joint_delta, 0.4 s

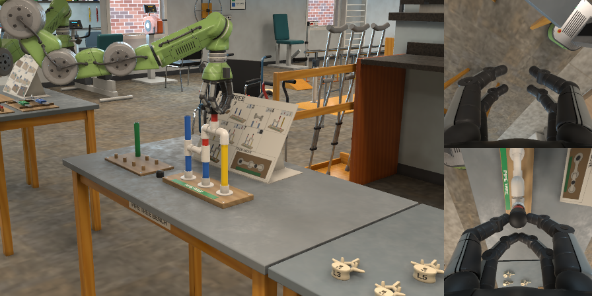R joints 31 34 50 29 119 149 90, 563 -486 1141, 0 0 -100, 100 -4 0, 22, tips 18 -19 147, 18 20 146, -18 6 146, -18 -4 146. L joints 32 18 81 19 74 -163 70, 506 460 1187, 0 0 -100, -88 -47 0, 33, tips 18 25 146, 18 -25 147, -18 -24 147, -18 24 147. Torso joints 839. Base. Camera -532 -1754 1467, 64 73 -26, 75 -66 0

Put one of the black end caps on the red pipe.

R499501497500500498502503t500498500i500501500m500501500r500499500 L500500501499500500500499t500500500i500500500m500500500r500500500 B500500500
